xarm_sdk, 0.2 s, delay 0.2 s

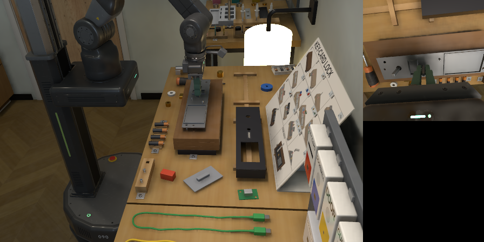R 461 -187 105, 0 0 -100, 0 -100 0, 10. Camera 584 -1263 721, -14 81 -56, 99 12 -8
arm.set_servo_cartesian([460.8, -187.2, 105.2, 180.0, 0.2, 0.0])
arm.set_gripper_position(74)

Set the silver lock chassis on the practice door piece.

arm.set_servo_cartesian([461.2, -187.1, 95.6, 179.7, 0.1, 0.0])
arm.set_gripper_position(0)
